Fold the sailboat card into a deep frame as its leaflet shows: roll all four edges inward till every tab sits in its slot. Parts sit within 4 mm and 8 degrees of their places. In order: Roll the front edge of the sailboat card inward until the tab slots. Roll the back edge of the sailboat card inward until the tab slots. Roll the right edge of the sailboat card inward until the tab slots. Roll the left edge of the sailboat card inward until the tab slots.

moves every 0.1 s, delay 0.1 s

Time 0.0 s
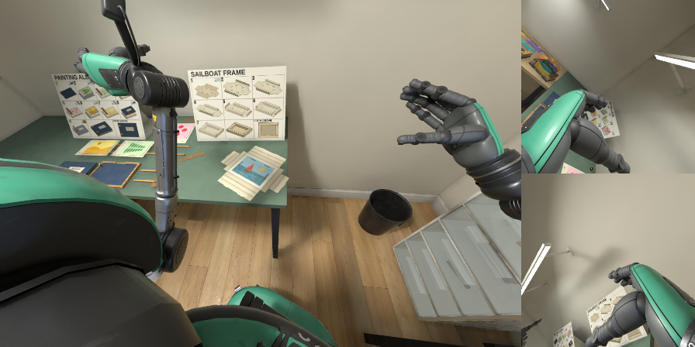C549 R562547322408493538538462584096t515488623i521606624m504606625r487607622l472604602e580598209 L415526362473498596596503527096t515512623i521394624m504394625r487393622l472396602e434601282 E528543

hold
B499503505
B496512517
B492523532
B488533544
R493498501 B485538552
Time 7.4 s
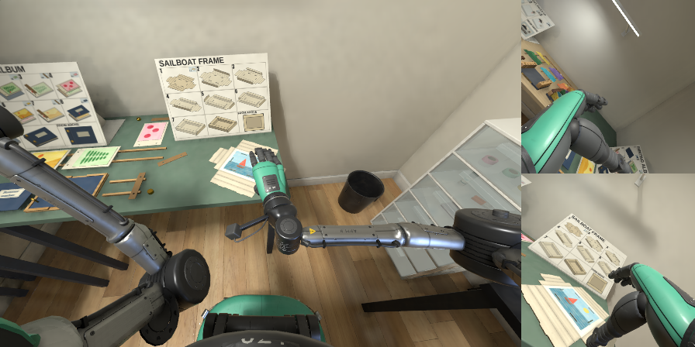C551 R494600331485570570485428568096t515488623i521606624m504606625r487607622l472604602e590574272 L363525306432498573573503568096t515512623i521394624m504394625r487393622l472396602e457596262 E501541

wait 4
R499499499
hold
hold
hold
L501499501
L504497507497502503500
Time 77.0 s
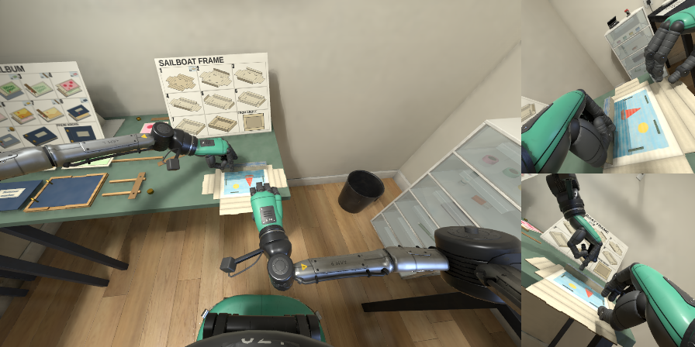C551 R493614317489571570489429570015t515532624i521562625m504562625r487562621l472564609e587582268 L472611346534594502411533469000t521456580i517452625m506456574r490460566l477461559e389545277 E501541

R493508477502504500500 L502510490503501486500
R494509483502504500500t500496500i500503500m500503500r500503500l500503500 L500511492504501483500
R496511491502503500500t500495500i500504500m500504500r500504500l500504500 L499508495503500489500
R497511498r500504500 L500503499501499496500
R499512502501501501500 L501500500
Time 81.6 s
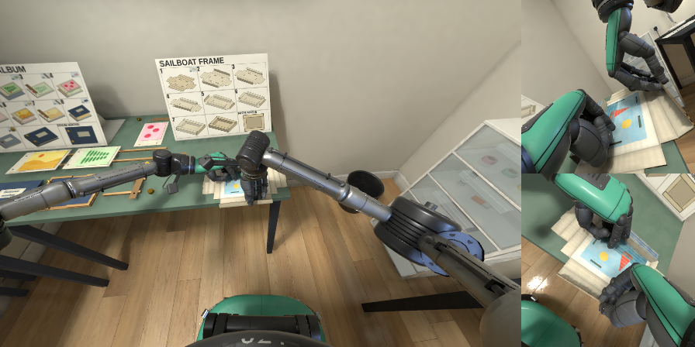C550 R489617319505588454492547588000t515539623i523550625m505551624r487550621l472549610e566580281 L473620344555583507421554472000t521456580i517451625m506456574r490460566l477461559e389560272 E501541

R500505507476501497500e481479517 Li501506498
R501503506485501498500e486483512 L500512499i501506498
R501500506493500498500e493488508 Li501506498
R500496506e498490506 Li501508497
R500495507e500491506 Li501507498
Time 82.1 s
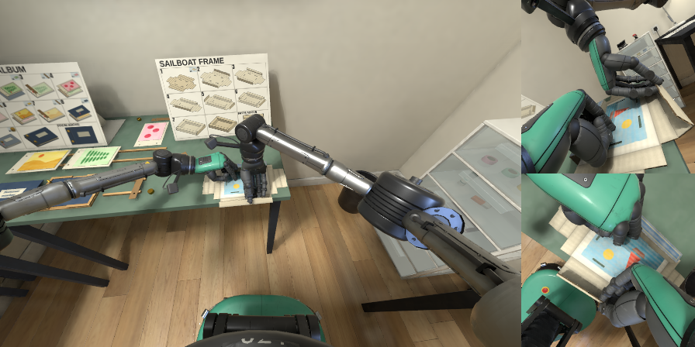C550 R489617321507569428493572569000t516539623i523550625m505551624r487550621l472549610e557571289 L473620344555583507421554472000t521456580i517451625m506456574r490460566l477461559e389559272 E501541

R500494509e500490505
R500496509t505527487i497484492m500496498r502493496e498490505 L500512499
R500496510e498489505
R500496510e497490505 Li501505498
R499497511i499486493e496491504
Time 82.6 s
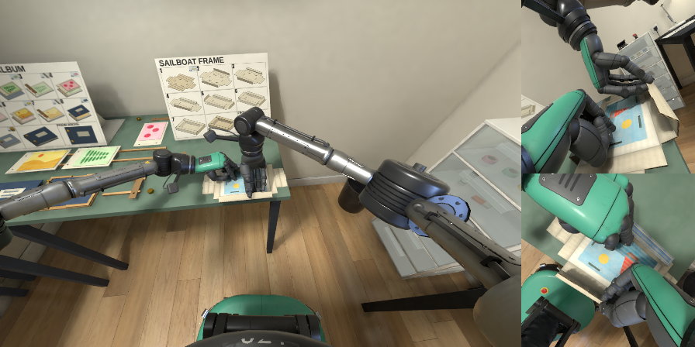C551 R488615324507570429494572569000t516539623i520550625m504551624r488550621l472549610e556566291 L473620344555583507421554472000t521456580i517452624m506456574r490460566l477461559e389559272 E501541

R499497511e495492503
R499497510 Li501505498
R498497509t502527487i492483491m500497499r501494497
R498498508t501517493i492486493m500498499r500497498
Rt500503499i500498499m500499500r500499500
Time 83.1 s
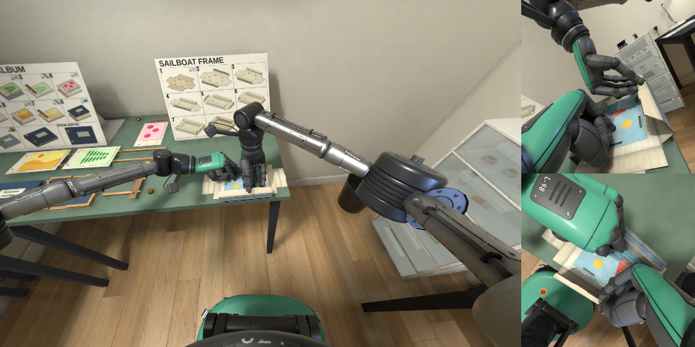C550 R488613328507569428494572569000t517539624i524550625m504551624r488550621l472549610e553562293 L473620344555584507421554472000t521456580i518453624m506456574r490460566l477461559e389560272 E501541

Rt501499500i504500500m500501500r500500499l500501500 Li500505498
Rt501499500i503501500m500502500r500501500l500502500
Rt501499500i502502500m500503500r500502500l500503500
Rt501499500i502503500m500503500r500503500l500503500 Li500504498
Rt499495499i501509500m500507500r500508500l500508500
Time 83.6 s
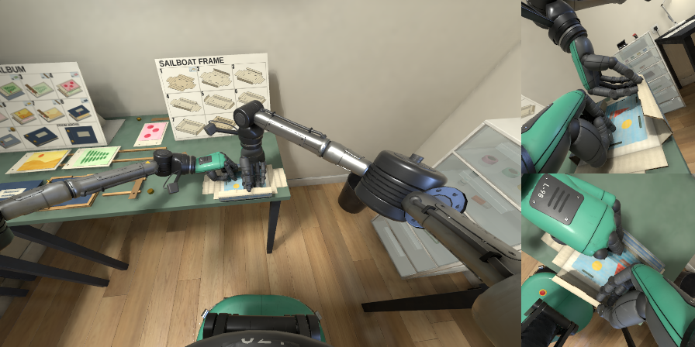C550 R488613329507570429494572569003t517534624i528551625m504553624r488552621l472552610e553562293 L473620344555583507421554472000t521456580i517453624m506456574r490460566l477461559e389560272 E501541

Rt498495500i498509501m500507501r500508500l500510500
Ri496507501m500506501r500508501
Rt498498500i495504501l500506500
R500500502501500500500t498500500
R500498503503500501500i497501500 Li500503498
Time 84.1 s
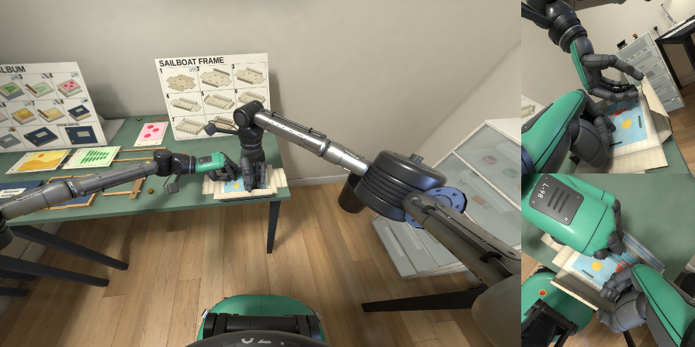C550 R488613329507570429494571570019t515528624i524561626m504561625r488562622l472563610e553562293 L473620344555583507421554472000t521456580i517453624m506456574r490460566l477461559e389560272 E501541

R500496503506500501500t499502500
R499495503509500501500t500503500
R499494502514500501500t501503500
R500493498520500502500
R501493493528500503500
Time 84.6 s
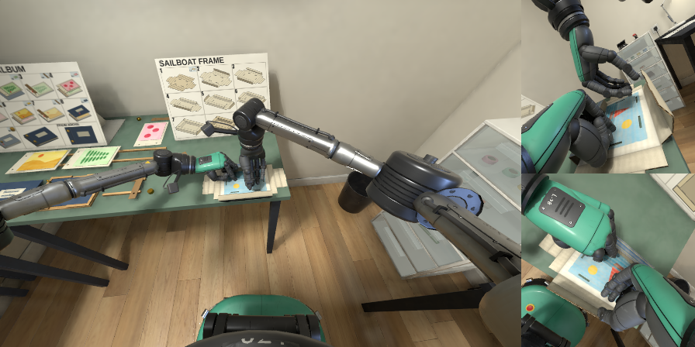C551 R488611330506582443493557582016t515531624i521562626m504561625r488562622l472564610e558562293 L473620344555583507421554472000t521456580i517453624m506456574r490460566l477461559e389560272 E501541

R502493488536500504500 Li500503498
R501493485540500504500 Li500502499
R500495483540500504500e526505489
R500498483538500504500e518507490 Li500501499
R501501482534500504500e510510491 Li500500499
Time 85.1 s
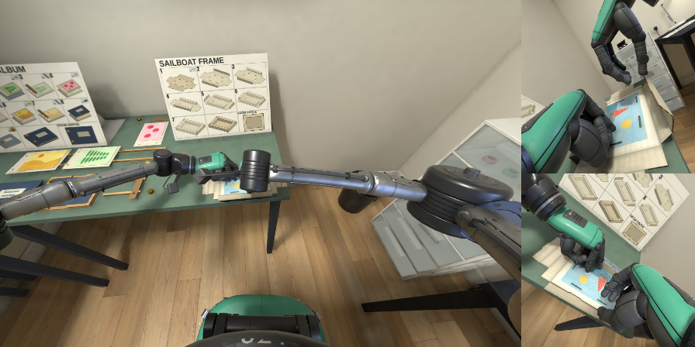C550 R489608326500600509491491599015t515531624i521562626m504561625r488562622l472564610e575565287 L473620344555583507421554472000t521456580i517453624m506456574r490460566l477461559e389560272 E501541

R501503481531500503500e504513491
R502505481530500503500e499514492 Li499499500
R501505482528500503500e495514494 Li499499500
R501506484524500502500e492514495 Li499498500
R501508488521501501500e490512496 Li499498500
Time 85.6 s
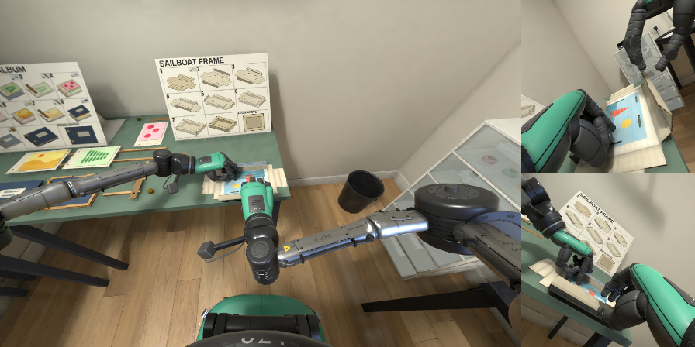C550 R489608317494579561493439579015t515531624i521562626m504561625r488562622l472564610e577571283 L473620344555584507421554472000t521456580i517452625m506456574r490460566l477461559e389560272 E501541

R501513492517501501500e490514494 Li499498500
R501517495514500501500e494518489 Li499498500
R501522496511500501500e496522484 Li499497500
R501521497508500501500e497519485
R500513499504500500500e498511491 Li499497500
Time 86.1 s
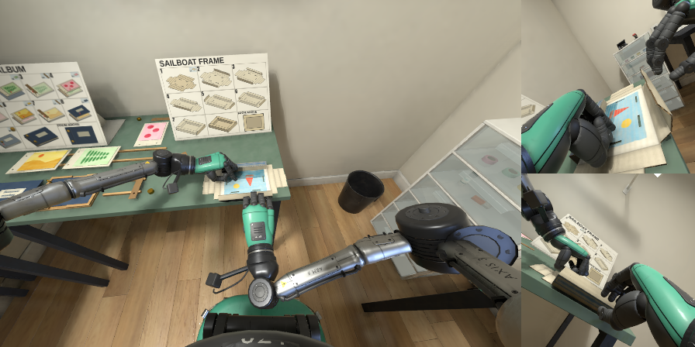C550 R490615313493559580494419559015t515531624i521562626m504561625r488562622l472564610e574580278 L473621344555584507421554472000t521456580i517451625m506456574r490460566l477461559e389560272 E501541

Li499497500
R500501502 Li499496500
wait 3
R500501502 Li499496500
R500501503
Li499496501
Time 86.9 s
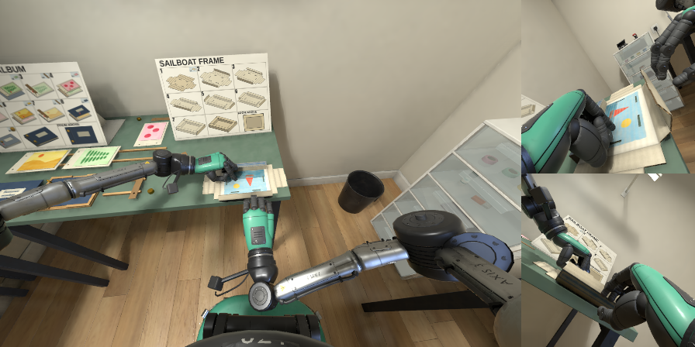C550 R490617313493557582494418557015t515531624i521562626m504561625r488562622l472564610e573583276 L473621344555584507421554472000t521456580i517450625m506456574r490460566l477461559e389560272 E501541

hold
R501501501 Li499495501
Li499495501
R500502506501500500500
R500504512502500501500 L501512499
R499504515502499501500 L502512498
R499503514
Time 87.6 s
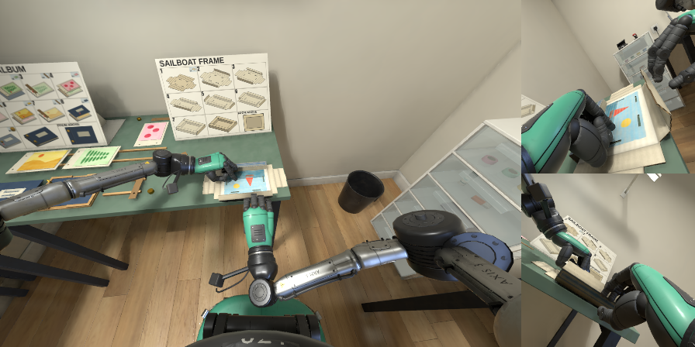C550 R490618316493556583495417555015t515531624i521562626m504561625r488562622l472564610e573583276 L473621344555583507421554472000t521456580i517449625m506456574r490460566l477461559e389560272 E501541

R500502513501500500500 L502512498
R500502513
R500502512i499503500
R500501512499500500500i499504501e499495505
R500499511497500500500m500502501
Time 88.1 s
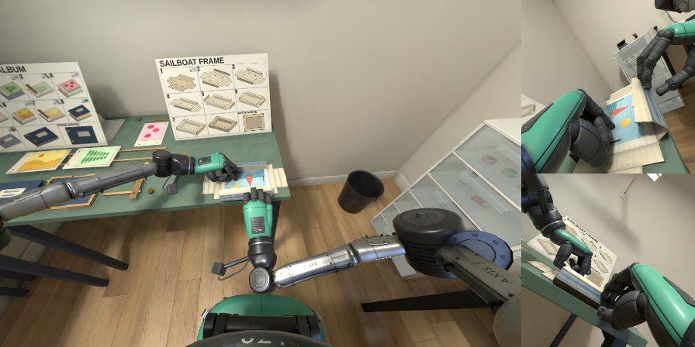C550 R489619321492554584495416554013t515531624i521558624m504560625r488562622l472564610e573582277 L473621344555584507421554472000t521456580i517449626m506456574r490460566l477461559e389560272 E501541

R499498509496500500500i500503501
R499498509494500499500t500501500i501500500m500504502 Li499497500
R499498510491500499500
R499498510490500499500i500499500
R500499509490500499500t501507499 L502512498
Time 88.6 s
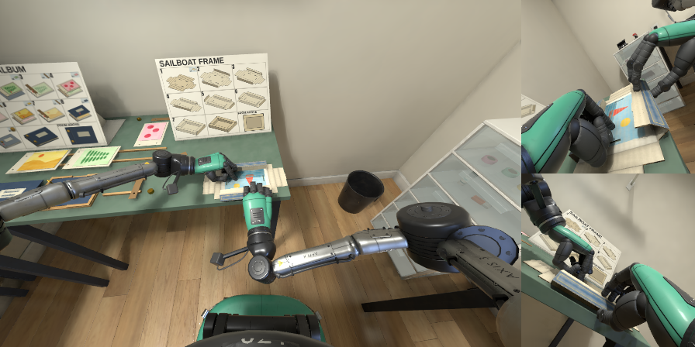C550 R489618325492562578494421561021t514527625i521563626m504563625r488562622l472564610e574579278 L473621344555584507421554472000t521456580i517448626m506456574r490460566l477461559e389560272 E501541

R500499508491500499500 Li499498500
R500499508492500499500t502510498m499500500
R500500507494500499500t502512498
R500500506495500500500t503514497m500499500
R500501506497500500500t503515497i500499500m500499500 Li499499500
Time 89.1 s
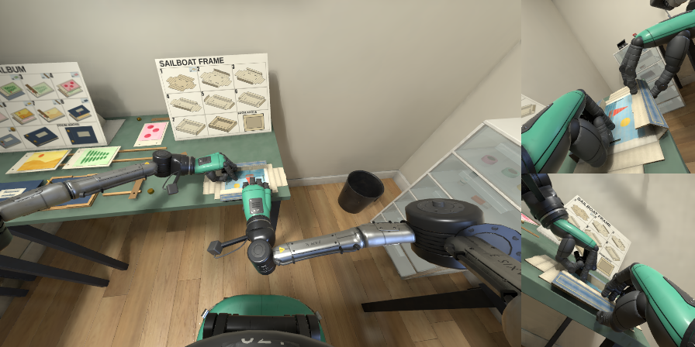C550 R488618326493573567493432573023t514525626i521562626m503563626r488562622l472564610e576577279 L473621344555583507421554472000t521456580i517448626m506456574r490460566l477461559e389560272 E501541

Rt503516496
R500500505t503517496m500498500
Rt504518495i501499499
Rt504519495 Li499500500
Rt504520495m501498499
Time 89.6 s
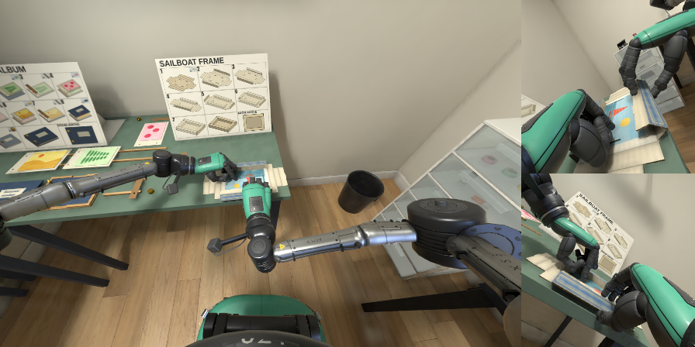C550 R488618327493576565492435575022t514525625i521562626m504563626r488562622l472564610e577577279 L473621344555583507421554472000t521456580i517448626m506456574r490460566l477461559e389560272 E501541

Rt504521495i500499500 Li500501499
Rt504522494 Li500503499
R500500506502500500500t504523494m500497499
R500500507503500501500t504524493i499498500e498497503 Li500503498
R500500508503500501500t505525492m500497498 Li500502499
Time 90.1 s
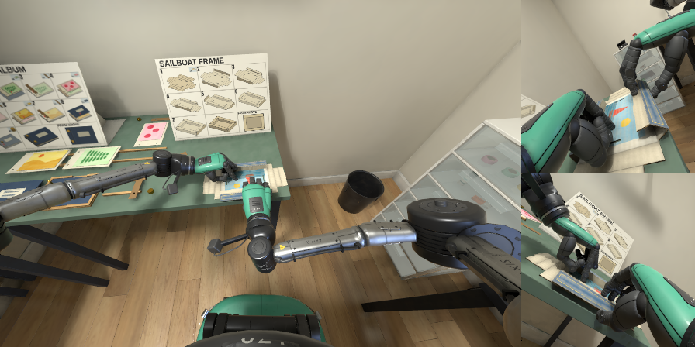C550 R489618326493575566492434575021t514526625i522562625m504563626r488562622l472564610e577577279 L473621344555583507421554472000t521456580i517449625m506456574r490460566l477461559e389560272 E501541

R500500510504500500500t505526492 Li500503498
R500500511504500500500t505527491m500497498
R500501511504501501500t505529491m500497499
Rt506530490
R500501512t506531490i500499499 Li500502499
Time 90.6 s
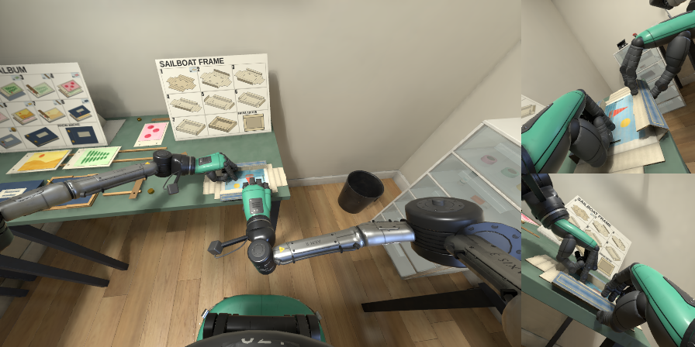C550 R488618327493573568493431572021t513525625i521562626m504562625r488562622l472564610e576577280 L473621344554584508421554472000t521456580i517450625m506456574r490460566l477461559e389560273 E501541

R500501512502500500500t507532489 Li500502499
Rt507533489 Li500502499
Rm500498500
R500501513504500500500t507533488
R500501514505501501500t507534488
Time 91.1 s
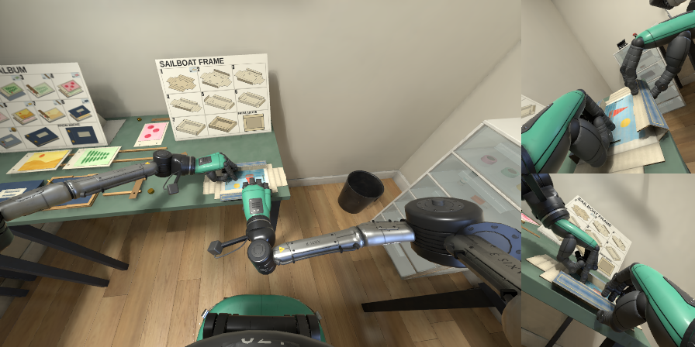C550 R488618327493573568492432572021t513526625i521562625m504562625r488562622l472564610e576577280 L473621344554584508421554472000t521456580i517450625m506456574r490460566l477461559e389560273 E501541

R500501515505501501500i500499500
R500501516505500501500t508534487
R500502517506500501500 Li500501499
R500502518
R499502503499500500500 L499503503499500500500
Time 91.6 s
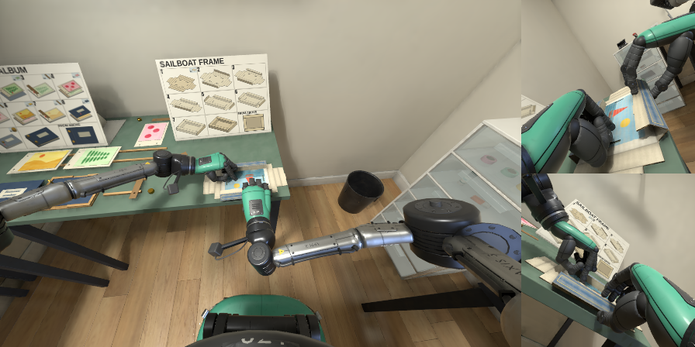C550 R488618327492570571493429570021t513525625i521561625m504561625r488562622l472564610e575577280 L473621345554584508421554472000t521456580i517450625m506456574r490460566l477461559e389560273 E501541

hold
R499501505i500498500 L500504502i500501499
Rt506526490i500494499m500493498 Li500500499
R500497501t506524491m500492497r500496499 Li500499500
Ri500492498m500491496
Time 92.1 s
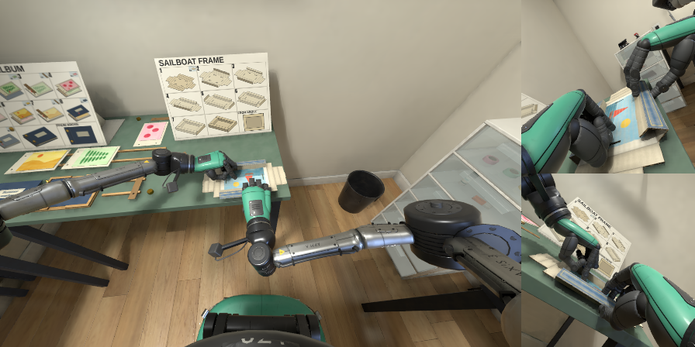C551 R488618326492571570492430571016t515535623i521566627m504567627r488565623l472564610e576578278 L473620345555583508421554471000t521456580i517451625m506456574r490460566l477461559e389559272 E501541

Rt506522492i499491498m500490496r500495498
Rt506522492i499490498m500489496r500494498
Rt506522492i499490497m500489495 Li499498500
Ri499490497m500489495
R500498501501500501500t505523492i499490497m500489495r500496499 L501504498
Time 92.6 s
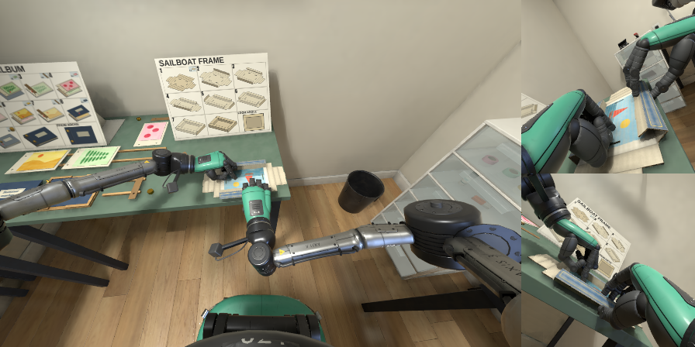C551 R488618326492571570492430571016t516533624i521564626m503564626r487563622l472564610e576578278 L473620345555583508421554471000t521456580i517451625m506456574r490460566l477461559e389559271 E501541

R501498499505500501500t505523492i500490497r500496499 L501501498
R502498498510500502500m501489496 L501499498i499498500
R502499497511500502500i500489496m501489495e496503499 L505499498495501501500i499497500
R502500496510500502500i499489496 L511499499490502503500
R501500496509500502500t504523492m501488495 L519500500484504504500
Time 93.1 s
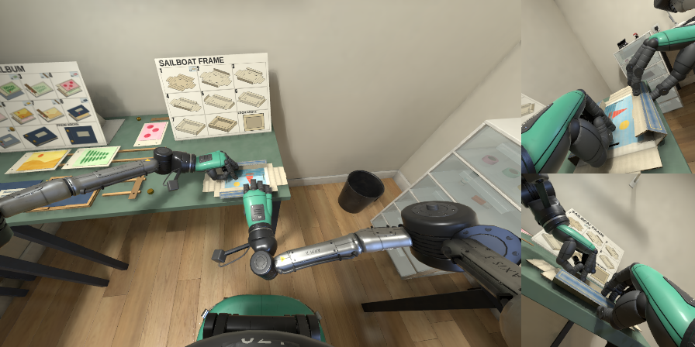C551 R489617326490561579493421560013t517533624i522562625m503562625r487560621l472564610e575578278 L474619344554584503420552470000t521456580i517451625m506456574r490460566l477461559e389559272 E501541

R501501496508500501500r500501500 L524502500480506505500i499495501
R500501495507500501500t502516493m502490496r500503501 L522502500481506505500
R500501495506501501500t501515494i500495499 L517503500486505505500i499493501
R500500496504500501500t500513495i500496499 L510506499492503503500
Rt499512495i499497499r500501500 L504510498i498492502
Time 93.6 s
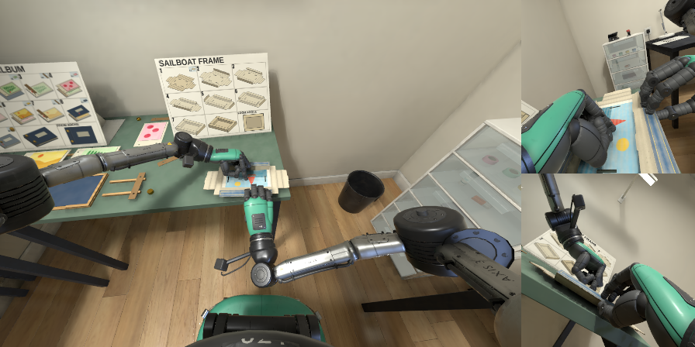C551 R489618323490549586494413549006t519538623i521558624m504561626r487561622l472564610e573581276 L484619343546584473414536465000t521456580i517453624m506456574r490460566l477461559e401555284 E501541

R499499499t498511495i499498499 L501513498
Rt498512495i500501500 L501516498i498491502
Rt499508497i501505501m500501500 L501517498
Rt499505498i501506502m499508503 L500521498
Rt499504499i500506502m499509504 L500522498
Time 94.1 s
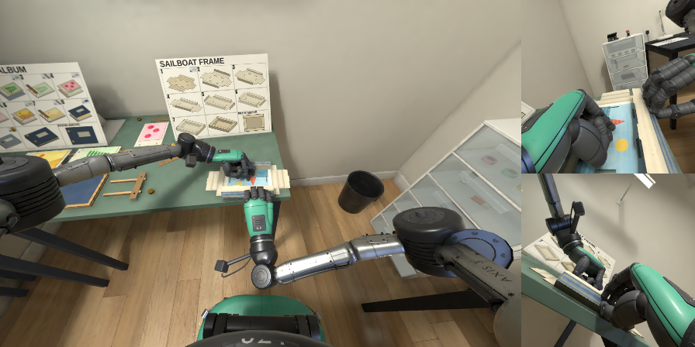C550 R489618323489549587494413548001t516540622i521558624m505554622r487562621l472564610e573582277 L485620344548584473414537465000t521456580i517450625m506456574r490460566l477461559e404556286 E501541

Rt499497501 Li498493501
Rt499490503m500505502 Li498493501
Rt500490503i500499500m500504502 Li498492501
Rt500493502i500499500m500504502
Rt500496501
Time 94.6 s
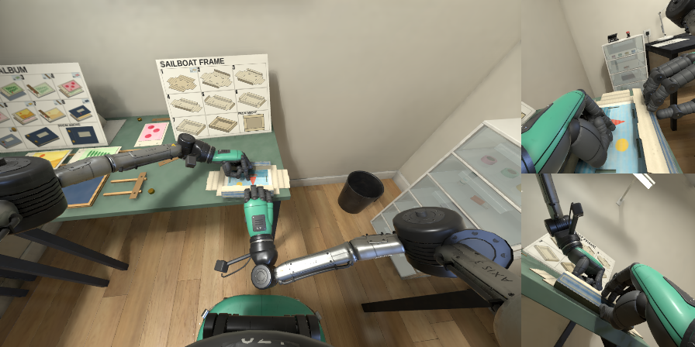C550 R489617324489548587494412548012t515535624i521562625m504561625r487562621l472564610e573582278 L485620345548583473414538465000t521456580i517450625m506456574r490460566l477461559e404557287 E501541

R501501504
R502502505 Li498491501
hold
R501502504
Rm500499499
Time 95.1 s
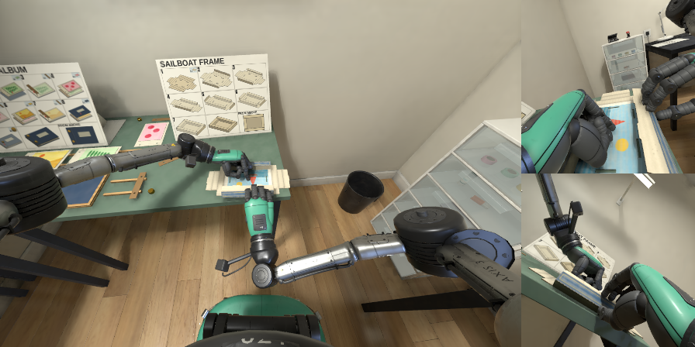C550 R489618324489548587494412548015t515532624i521561625m504564626r487562621l472564610e573581278 L485620345548583473414538465000t521456580i517450625m506456574r490460566l477461559e404557287 E501541

hold
Rm500498499 Li498491502
R500502502498504500500 Li497490502
R499503501496509500500 L500523497
R498503502495509500500m500497499
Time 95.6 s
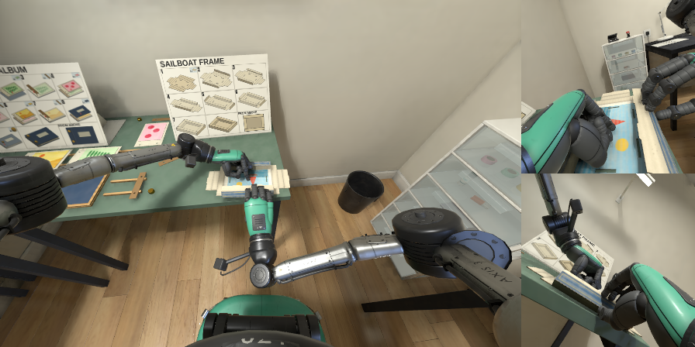C550 R489618324493550587496413549016t515532624i521561625m504564626r487562621l472564610e573582277 L484620345548583473414538465000t521456580i517450625m506456574r490460566l477461559e404557287 E501541

R500503505495504500500e495500502 L500524497
R500501507496501500500m500496499 L501524497
R501499509497500500500m500495499
R501498509498500500500i500501500 L501525496
R501497509498500500500m500497499
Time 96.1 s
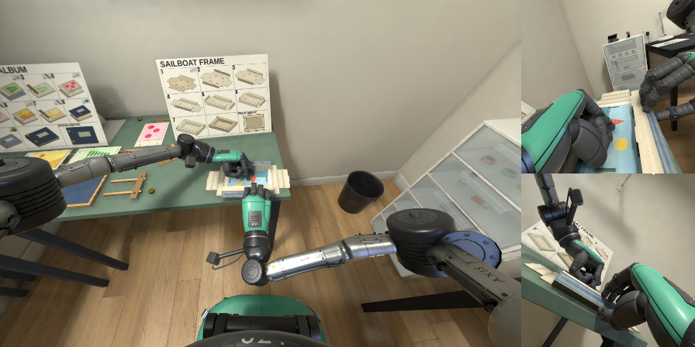C550 R489618325498555583499417555016t515530625i521561625m504561625r487562621l472564610e570583278 L484620345548583473415538465000t521456580i517449625m506456574r490460566l477461559e404557287 E501541

R500497509498500500500t500503500 L501525495
R500497510498500500500m499500500 L502525495498501503500
R501498511496500500500t501507499m500501500 L502525494
R501499512495500500500t502510498
R501499512495500500500t502511498m500501500 Li498493501
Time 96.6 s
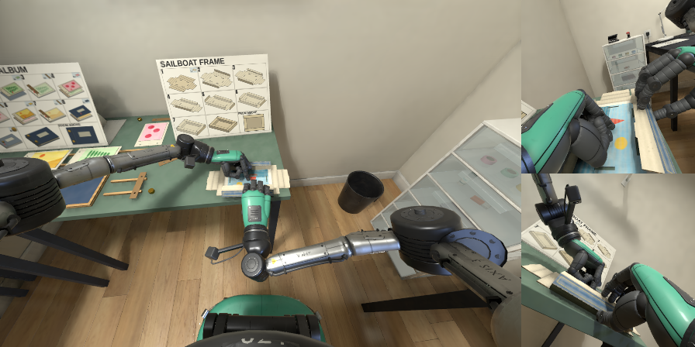C550 R489616327498560580499420560021t514525626i521562625m504560625r487562621l472564610e572581278 L484621345549583473415539465000t521456580i516447626m506456574r490460566l477461559e403557286 E501541

R501499511494500500500t502512498m500501501 L503525494i498494501
R501499510495500500500t502513497
Rt502513497 Li498495501
Rt502513497
Rt502513497
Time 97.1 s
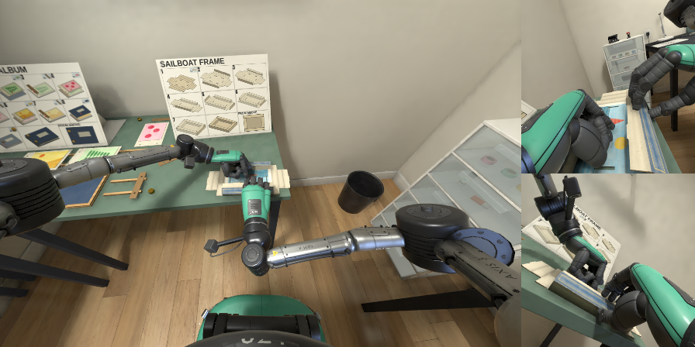C550 R489616328498566575498425566018t515529625i521562625m504562626r487562621l472564610e573580279 L484621344549583474415539464000t521456580i516448626m506456574r490460566l477461559e403557286 E501541

Rt502513497m500500499 Li498496500
Rt502513497 Li499496500
R501499506
hold
Li499496500
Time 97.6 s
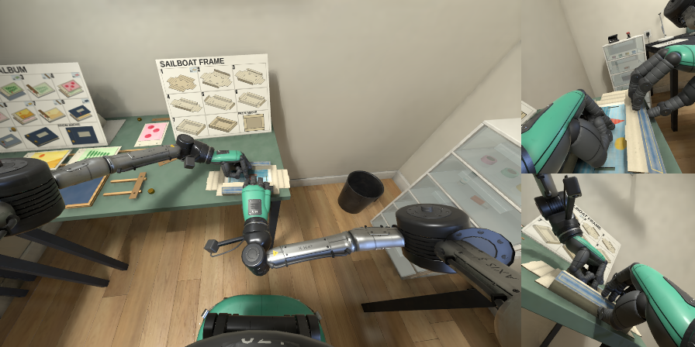C550 R489616328498566575498425566016t515531625i521562625m504562625r487562621l472564610e573580279 L484620344549583474415539464000t521456580i517448626m506456574r490460566l477461559e403557286 E501541

Rt502512496
Rt502513496
R501499506499501500500
R500499507 Li499497500
R500499507498500501500t501512496
